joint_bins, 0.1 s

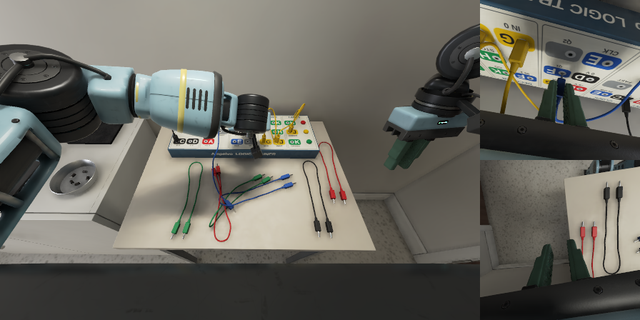R joints 149 62 -117 109 -67 99 -141, 415 -350 958, -29 -3 -96, -9 100 0, 22. L joints 126 6 -109 89 -127 69 -85, 619 -26 878, 66 -1 -75, 1 100 -1, 11. Torso joints 371. Base. Head 0 54. Camera 200 0 1263, 59 0 -81, 0 -100 0

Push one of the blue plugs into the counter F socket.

128 128 128 128 128 128 128 50 128 128 128 128 128 128 128 0 128 128 128 128 128 128
